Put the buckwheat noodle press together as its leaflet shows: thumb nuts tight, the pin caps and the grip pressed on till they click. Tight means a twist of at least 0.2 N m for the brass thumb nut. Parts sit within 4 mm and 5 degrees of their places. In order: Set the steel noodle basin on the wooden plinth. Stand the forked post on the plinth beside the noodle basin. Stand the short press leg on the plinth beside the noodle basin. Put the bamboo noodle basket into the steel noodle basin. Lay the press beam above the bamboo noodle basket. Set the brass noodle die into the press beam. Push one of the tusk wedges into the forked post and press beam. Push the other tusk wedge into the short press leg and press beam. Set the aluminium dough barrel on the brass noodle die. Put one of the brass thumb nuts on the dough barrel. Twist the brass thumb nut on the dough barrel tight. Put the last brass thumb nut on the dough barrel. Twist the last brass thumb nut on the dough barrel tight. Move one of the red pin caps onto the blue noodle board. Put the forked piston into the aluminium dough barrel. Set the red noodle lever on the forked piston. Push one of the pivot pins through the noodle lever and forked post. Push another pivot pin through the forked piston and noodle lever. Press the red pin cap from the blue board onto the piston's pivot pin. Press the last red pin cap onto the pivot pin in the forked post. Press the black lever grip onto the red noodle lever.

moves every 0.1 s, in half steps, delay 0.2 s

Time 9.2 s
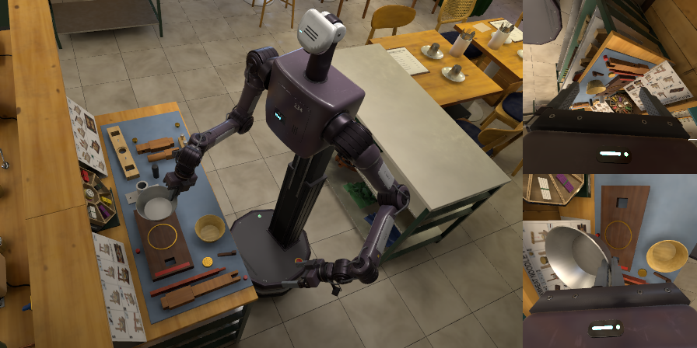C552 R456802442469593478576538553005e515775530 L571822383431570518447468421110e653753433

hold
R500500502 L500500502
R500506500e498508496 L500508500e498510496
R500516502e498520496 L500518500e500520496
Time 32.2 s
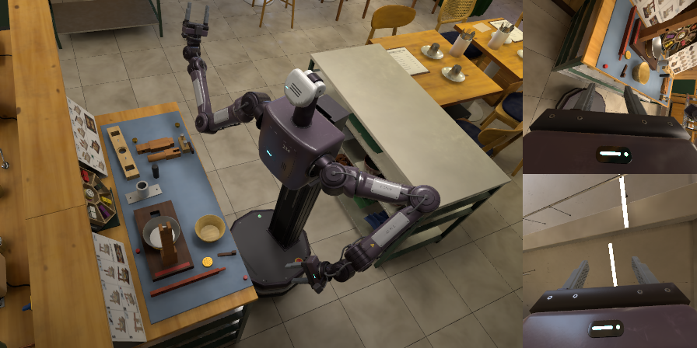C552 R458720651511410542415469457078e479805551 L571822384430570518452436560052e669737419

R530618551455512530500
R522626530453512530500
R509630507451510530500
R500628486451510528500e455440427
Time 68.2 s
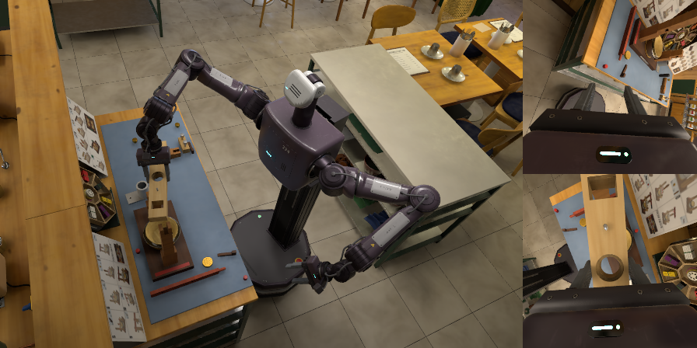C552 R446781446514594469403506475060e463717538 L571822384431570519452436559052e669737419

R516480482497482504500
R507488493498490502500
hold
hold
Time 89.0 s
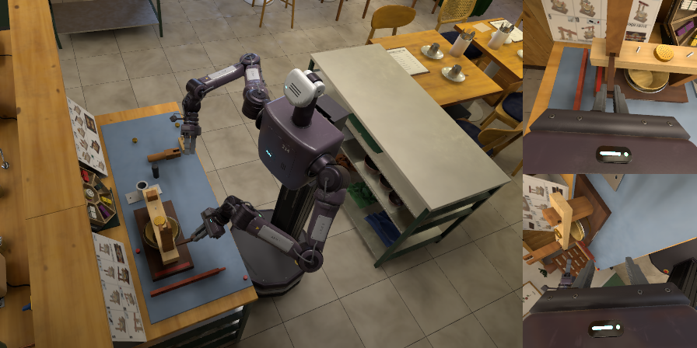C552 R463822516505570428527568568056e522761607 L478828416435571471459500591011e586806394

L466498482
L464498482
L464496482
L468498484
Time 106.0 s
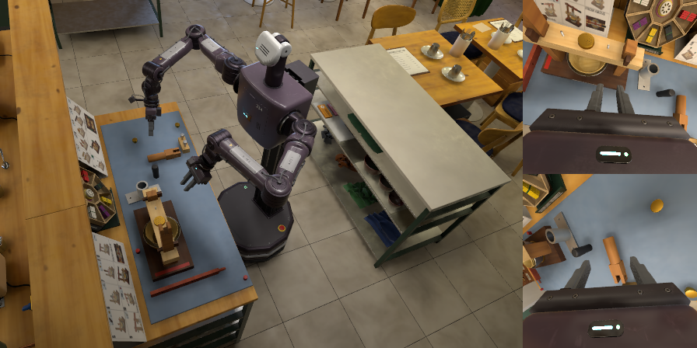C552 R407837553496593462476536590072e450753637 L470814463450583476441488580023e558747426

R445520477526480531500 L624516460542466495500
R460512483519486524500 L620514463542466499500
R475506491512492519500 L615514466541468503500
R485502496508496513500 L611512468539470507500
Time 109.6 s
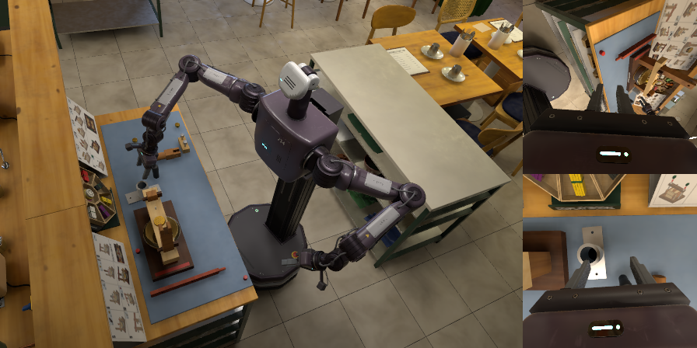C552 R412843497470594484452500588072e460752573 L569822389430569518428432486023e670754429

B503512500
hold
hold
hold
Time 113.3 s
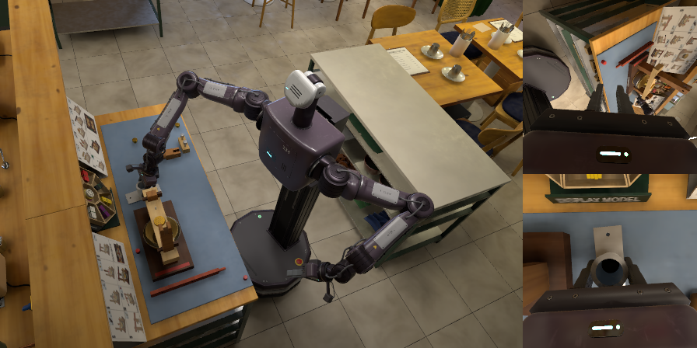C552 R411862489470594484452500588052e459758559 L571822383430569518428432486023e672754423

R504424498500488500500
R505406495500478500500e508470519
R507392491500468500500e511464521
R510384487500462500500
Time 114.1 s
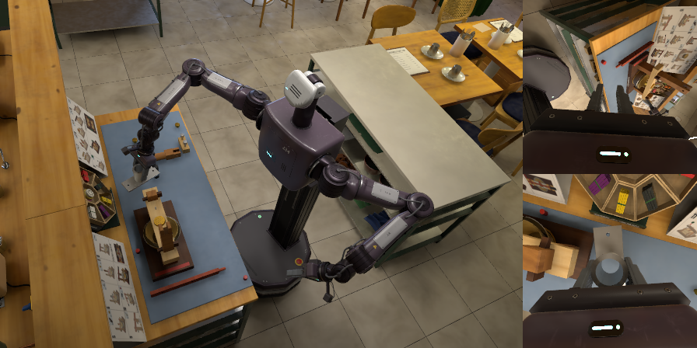C552 R413823485478594474423500564052e463746567 L571822383430569518428432486023e672754423

R539402437500448500500
R547420420500446500500e483454442
R555440409500446500500e485444431
R558458402500448502500e486454421
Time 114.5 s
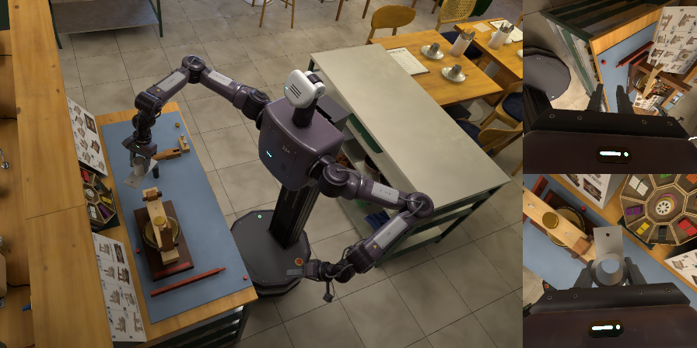C552 R420801473490594467404500529052e460738559 L571822383430569518428432486023e672754423

R560476400498450500500e488468417
R560498402498452500500e489480413
R557514406498456500500e493490410
R552538415500460500500
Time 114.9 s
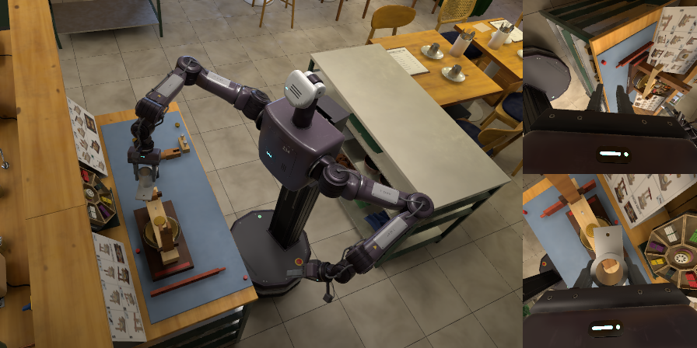C552 R433794451504594466401500490052e458731541 L572822383430569518428432486023e672754423

R544560432500466500500
R527572458498476500500
R512574482498488500500
R504558500
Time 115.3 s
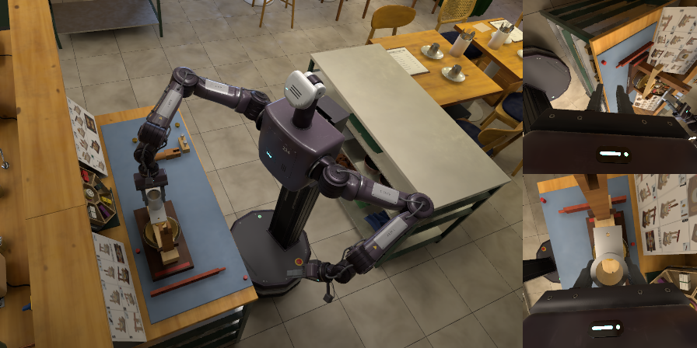C552 R443805433513594469408501461052e457734525 L572822383430569518428432486023e672754423

R500538504
R499516504
R500502504
hold
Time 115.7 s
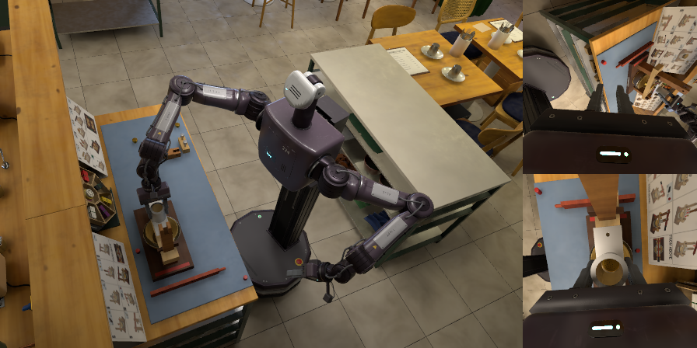C552 R444817432514594469409500459052e456738524 L571822383430569518428432486023e672754423

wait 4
R500496504
hold
R500496504
hold
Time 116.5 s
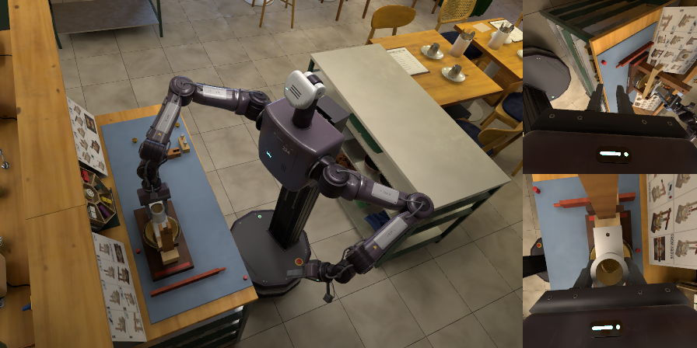C552 R444817432514594469409500459052e456738524 L572822383430569518428432486023e672754423

hold
R500504504
R500510504
R500514504
R500514504
R500516504
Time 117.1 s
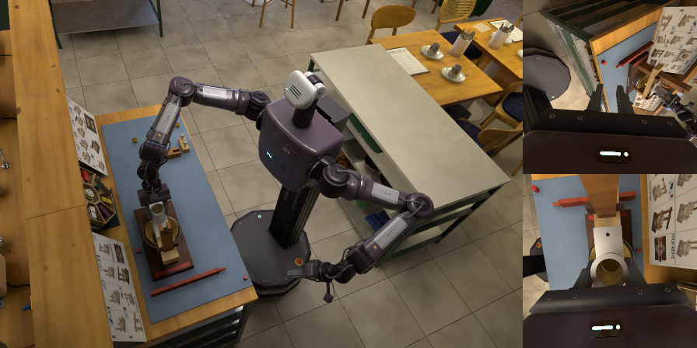C552 R444819432514594469409500459052e456739524 L572822383430569518428432486023e672754423

R500516504
R500510502
hold
hold
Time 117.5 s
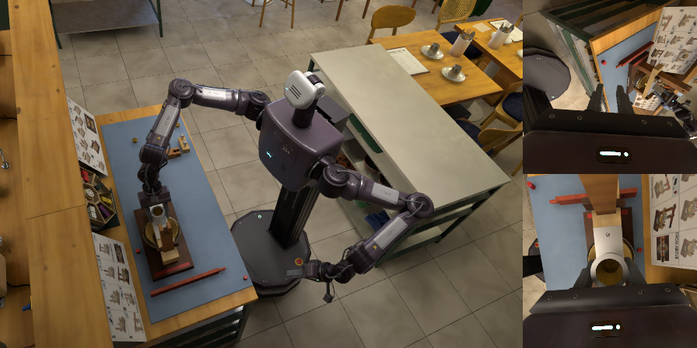C552 R444823432514594469409500459052e455741524 L572822383430569518428432486023e672754423

hold
R502500504500500500512
hold
hold
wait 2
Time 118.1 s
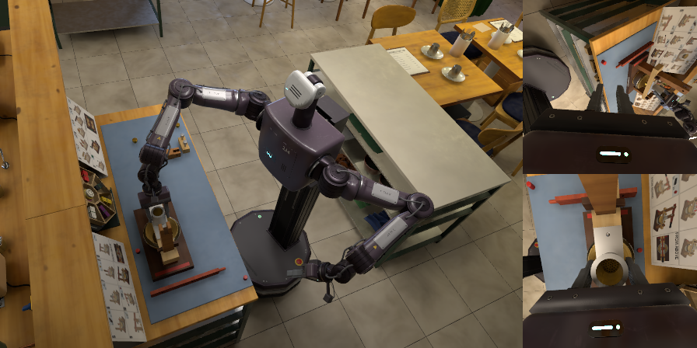C552 R444823432514594469409500459064e455741524 L572822383430569518428432486023e672754423

hold
R497486506
R496464513
R494444519
R493432523
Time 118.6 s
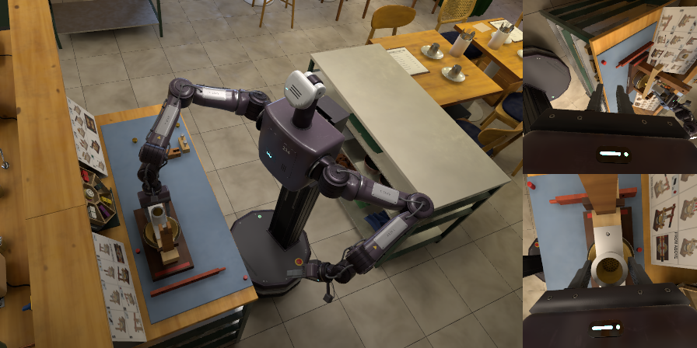C552 R443820433514594469409500459064e456739525 L572822383430569518428432486023e672754423

R488434536
R478446553
R469464574500500500481
R460480598
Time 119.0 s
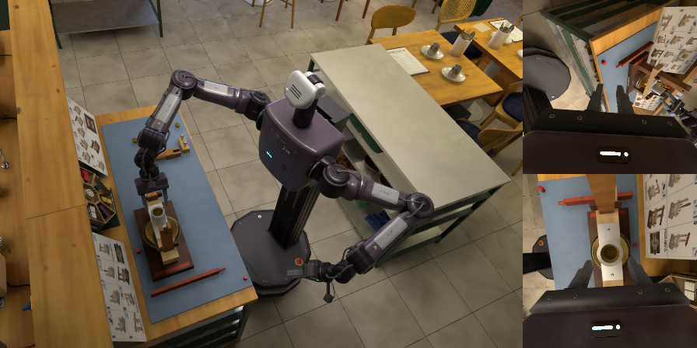C552 R440806440514594469409500459064e456734533 L572822383430569518428432486023e672754423

R453492611
R452498615
R454504615502504500500e516500565
R453504613506512499500e519494558
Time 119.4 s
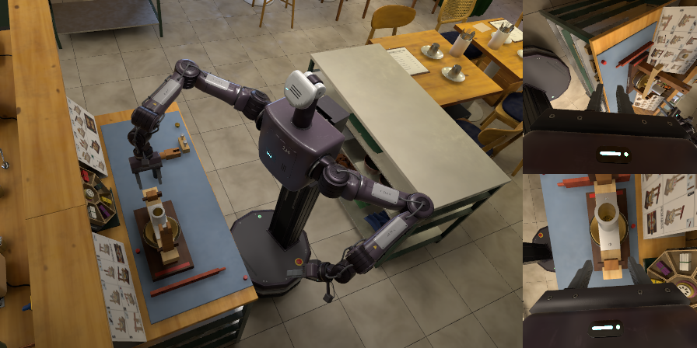C552 R430804463514594468409500459057e458735550 L572822383430569518428432486023e672754423

R453504613508518499500
R452506615510522501500
R452508615512526501500
R452510615514530500500
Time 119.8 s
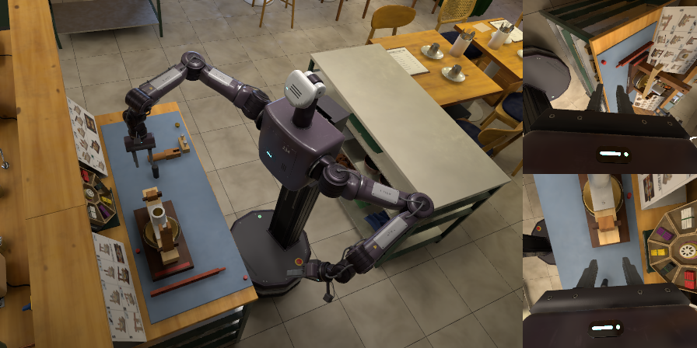C552 R419805488510595472404502471045e463736563 L572822383430569518428432486023e672754423

R452514615514530500500e511500521
R454518615514532500500e510494517
R453522613514532500500e507496511
R453530611516532500500
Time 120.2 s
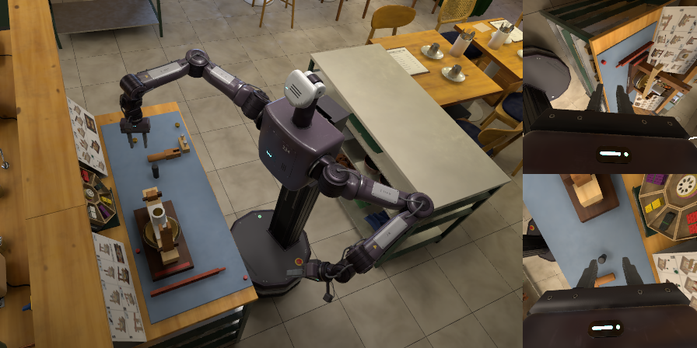C552 R408808514505598479400504494045e466737569 L571822383430569518428432486023e672754423

R453538609516532500500
R457548606514532500500
R458556602514532500500
R460562598514530502500
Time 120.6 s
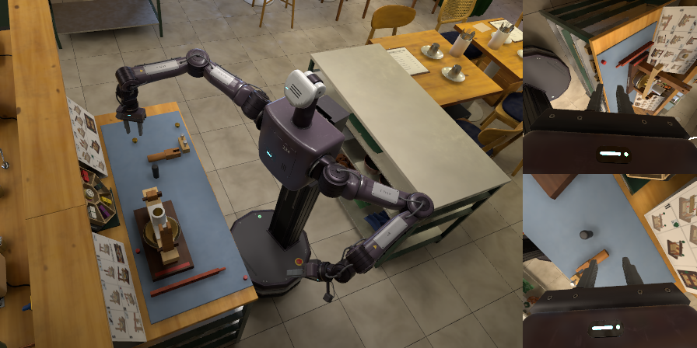C552 R398817538502599489402504519045e466739569 L571822383430569518428432486023e672754423

R463568591512526502500
R464576587510524501500
R469578574508518501500e471556447
R477576557506508501500
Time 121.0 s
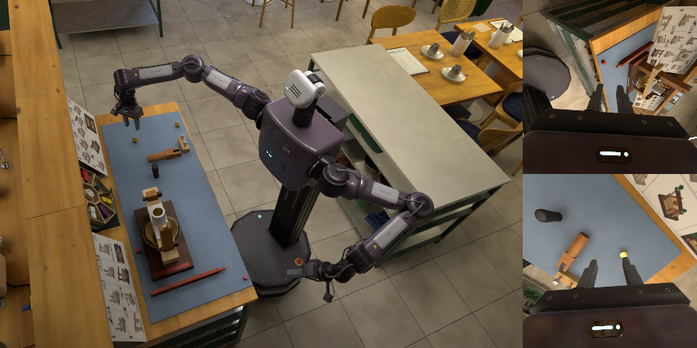C552 R389833559501600497408502539045e461745563 L571822383430569518428432486023e672754423

R485566538502502502500
R492550519
R499530508
R502510502
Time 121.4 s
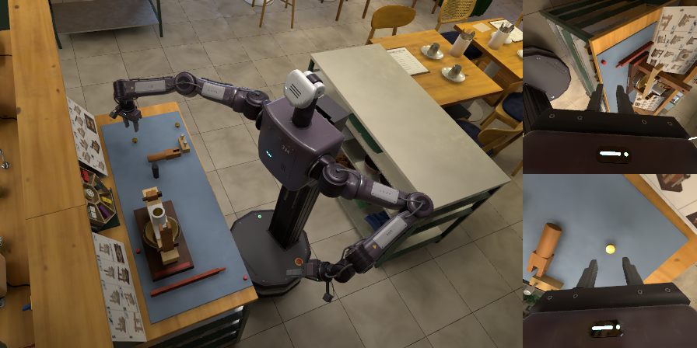C552 R385847568501600500410501543045e457757553 L571822383430570518428432486023e672754423

hold
hold
hold
hold
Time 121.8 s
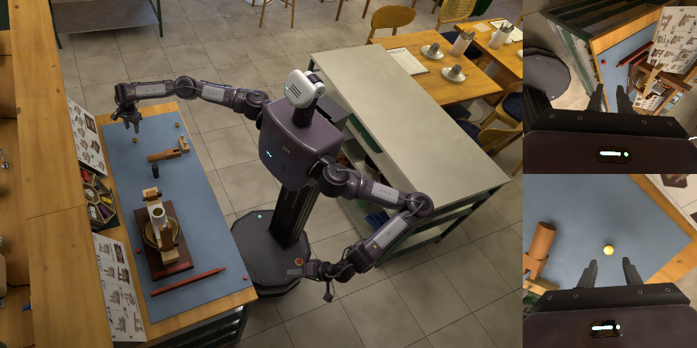C552 R385849568500600500410500543045e457758553 L571822383430569518428432486023e672754423

R504498498
R503498496
hold
hold
hold
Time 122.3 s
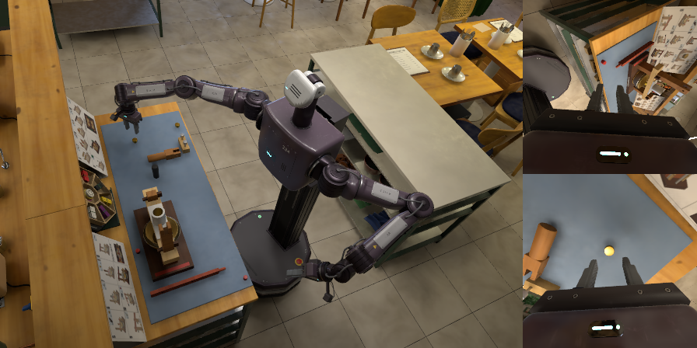C552 R385849568500600500410500543045e457758553 L571822383430569518428432486023e672754423

R506522501
R506548501
R504564501
R504566500
R504554500
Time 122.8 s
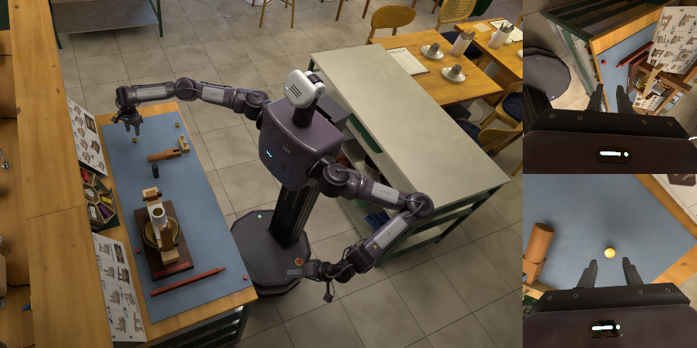C552 R386856568500600500410501543045e457764551 L571822383430569518428432486023e672754423

R502538500500502502500
R502518500
hold
hold
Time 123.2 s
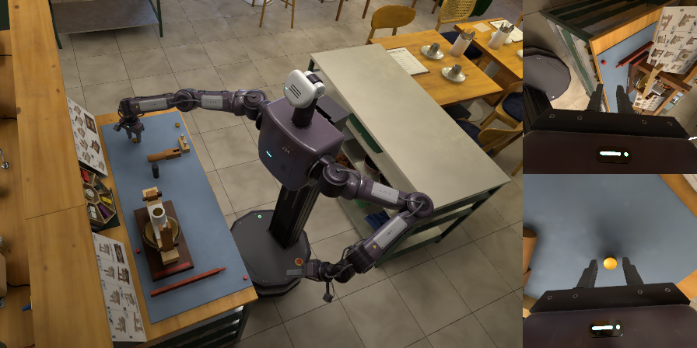C552 R386867568500600500410500543045e458772548 L571822383430570518428432486023e672754423

R502498500500500500460
R502498500500500500460
R504498500500498500460
hold
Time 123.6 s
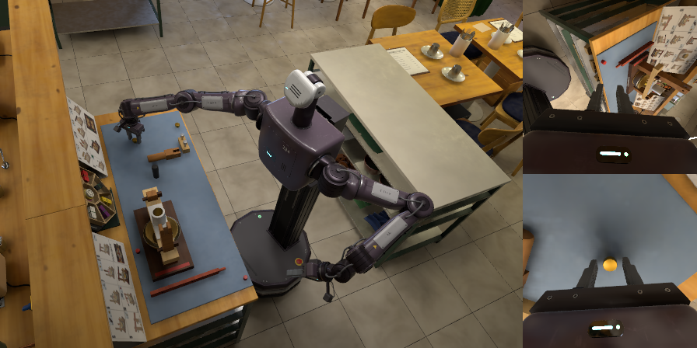C552 R386868568500600500410500544045e458772548 L571822383430569518428432486023e672754423

R502496500500500500460
R502496500500500500472
hold
hold
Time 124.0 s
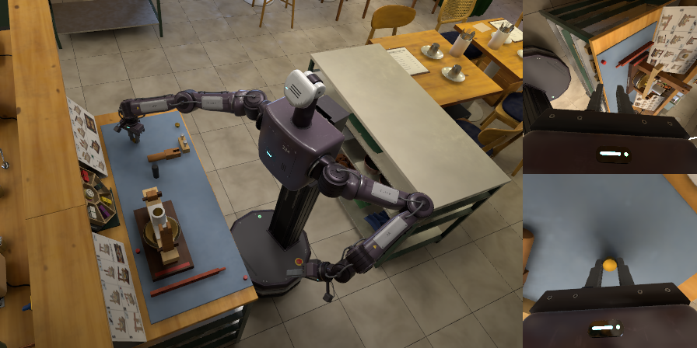C552 R386867568500600500410500543025e458772548 L571822383430569518428432486023e672754423

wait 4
R504498500
hold
hold
R502474500500502500500
R501450496500504500500
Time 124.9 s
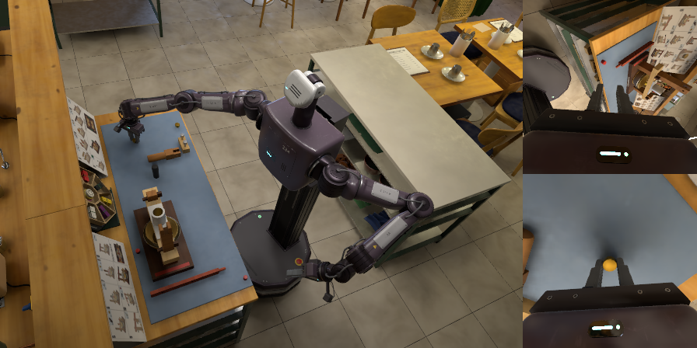C552 R386868568500600500410500543024e458772548 L571822383430569518428432486023e672754423

R506442483498514498500
R510442465495526495500
R512438438493536493500
R515436411493542493500
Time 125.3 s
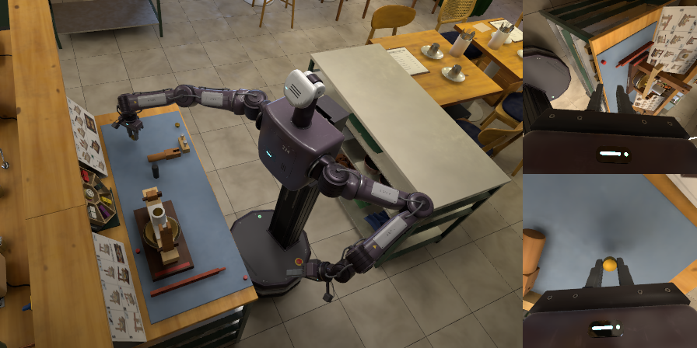C552 R386858565501600499413502550024e457763550 L571822383430569518428432486023e672754423

R518438399495546491500
R519440395497546488500
R521444391499546488500e491468475
R521446389499546490500e497464476
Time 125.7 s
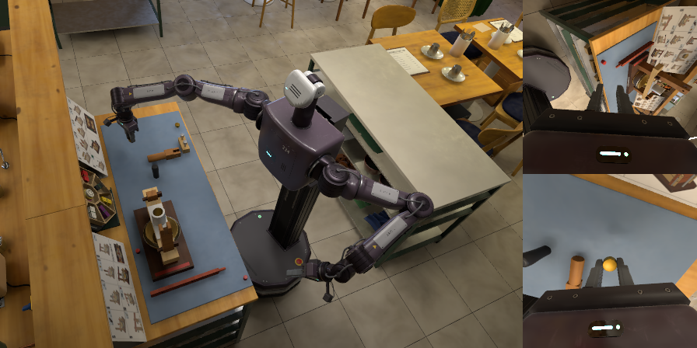C552 R388845546506600493435509575024e456755550 L571822383430569518428432486023e672754423

R522446388501544490500e494464467
R525448390503544490500e493466461
R527450392503544492500e497468458
R529450392505542493500e498466454
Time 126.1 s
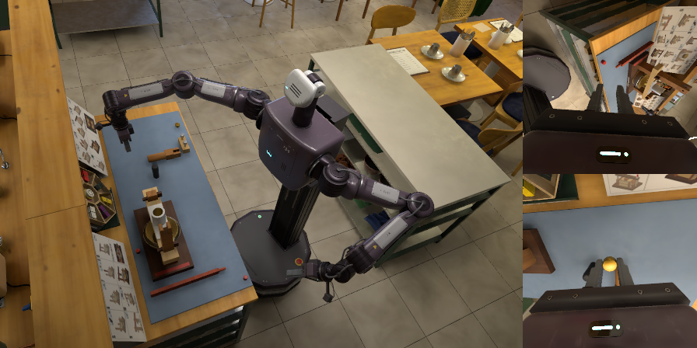C552 R392833521511599491465513593024e455747544 L571822383430570518428432486023e672754423

R533452395507542493500e500466450
R537454395507542495500e502466447
R542456396508542497500e504468451
R548458397508540497500e508468453
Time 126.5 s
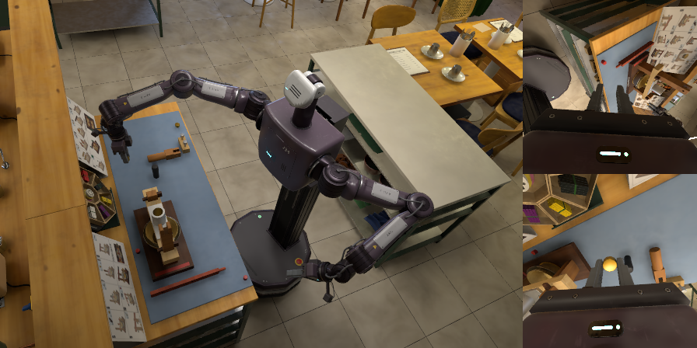C552 R399822497513599491498509600024e455739534 L571822383430569518428432486023e672754423

R556462400508540499500e511466458
R565470403508540501500e511468462
R571480409508540503500e512474466
R578488414509542505500e510482465
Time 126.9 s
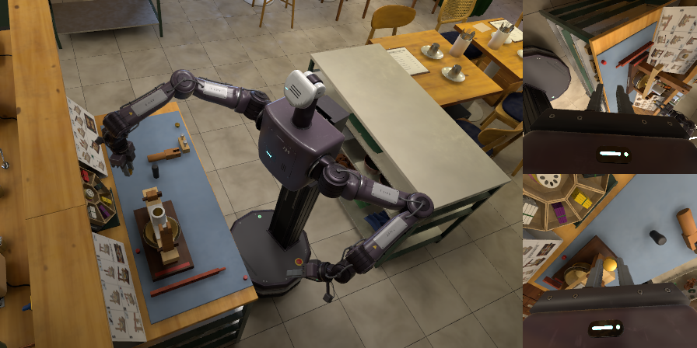C552 R410814474512599494528502596024e457731526 L571822383430569518428432486023e672754423

R583500421507540507500e508488467
R582512429507538507500e508496465
R568526447505534507500
R550536464503526506500
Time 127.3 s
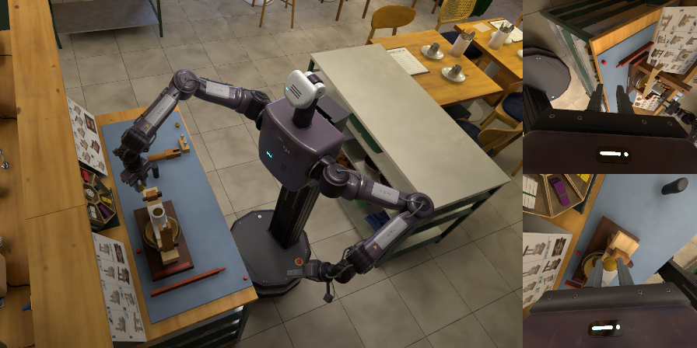C552 R427813455505600498556499583024e459728519 L572822383430569518428432486023e672754423

R530536480500520504500
R513530492500514504500
R506518501
hold
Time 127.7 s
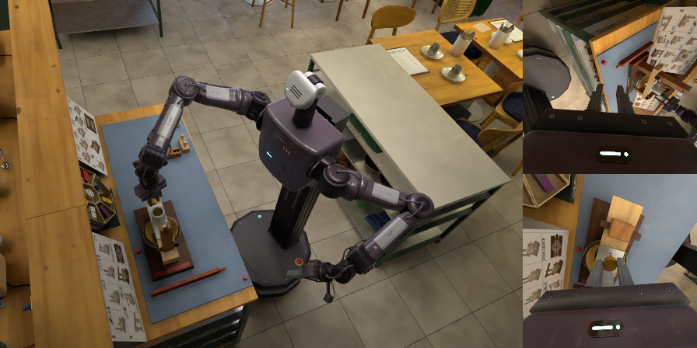C552 R437820447501600500570500571024e459732515 L572822383430569518428432486023e672754423

hold
R500498502
hold
R500504504
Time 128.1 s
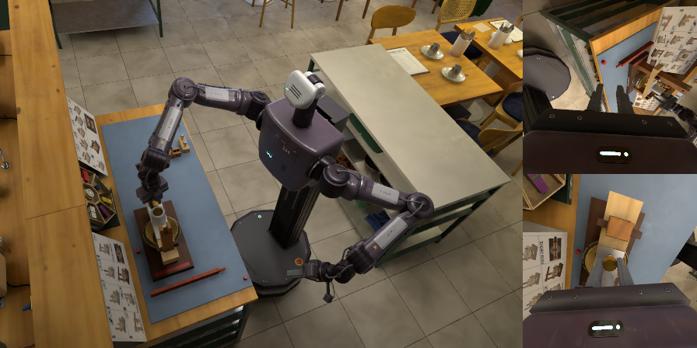C552 R437822447500600500571500570024e459732515 L572822383430569518428432486023e672754423

R499510506
R499514506
R499512504
R500506504
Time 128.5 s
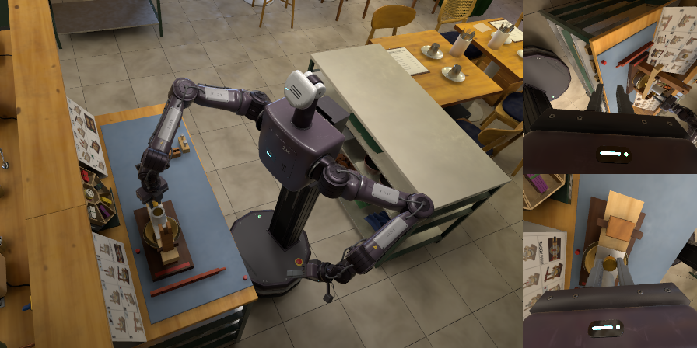C552 R437824447500600500571500570024e458733515 L572822383430569518428432486023e672754423

hold
hold
hold
hold
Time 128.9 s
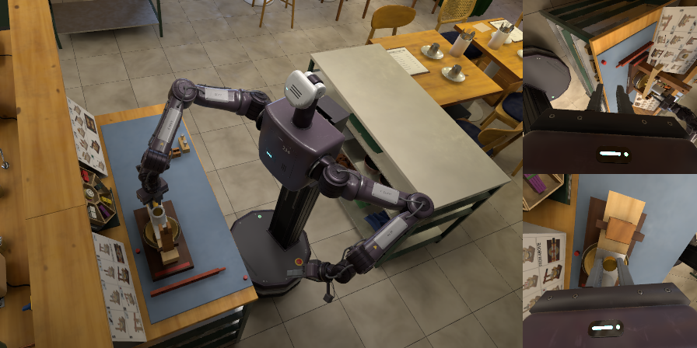C552 R437825447500600500571500570024e458734516 L572822383430569518428432486023e672754423

R500498502500540500500
R500498502500578500500e499508492
R500498502500590500500e503496490
R500500502500590500500
R500500502500590500500e501502494
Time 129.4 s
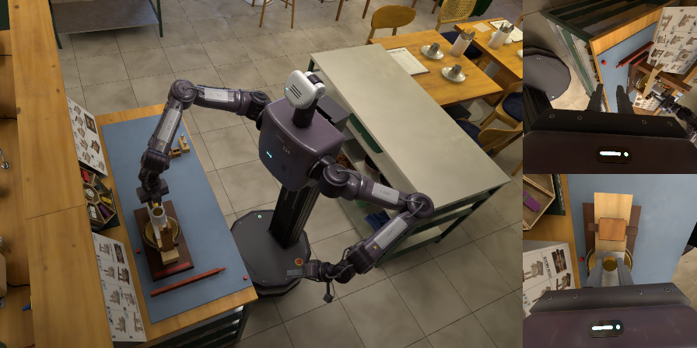C552 R437825447500600500592500539024e458734515 L572822383430569518428432486023e672754423

R500500502500590498500
R500500502500590500500e500506496
R500500504500590500500e501498496
R500500504498592500500
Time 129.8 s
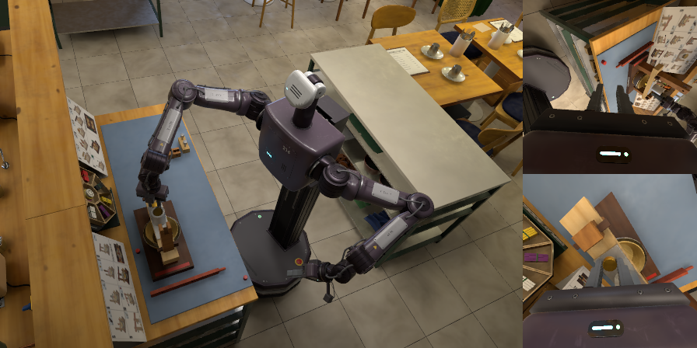C552 R437825447500600500596500470024e458735515 L572822383430569518428432486023e672754423

R500500504500592500500e500502500
R500500504500590498500e501498496
R500500504500584500510
R500500502500556500507
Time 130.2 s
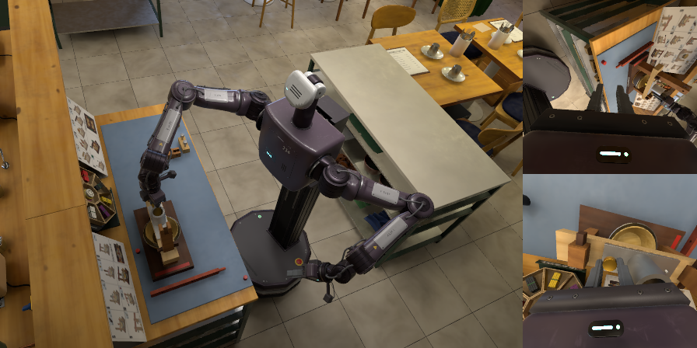C552 R437825447500600501554500416024e458735515 L572822383430569518428432486023e672754423

R500500502498516500500
R500500502498460500500
R500500502500414500500e507482491
R502498502500396500500
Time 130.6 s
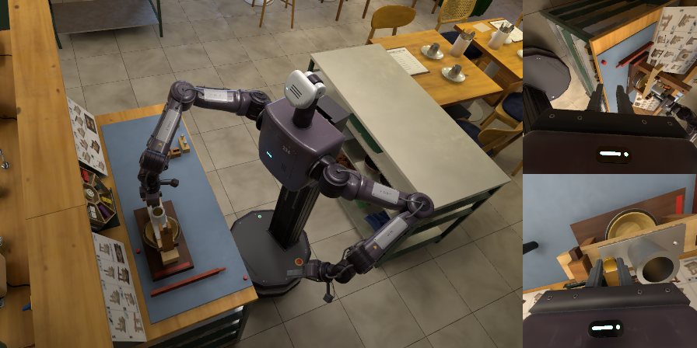C552 R437825447500600500529500404027e458736516 L572822383430569518428432486023e672754423

R502498502500392500500
R500498504500392500500e509478489
R500498504500394500500
R500498502500394500500
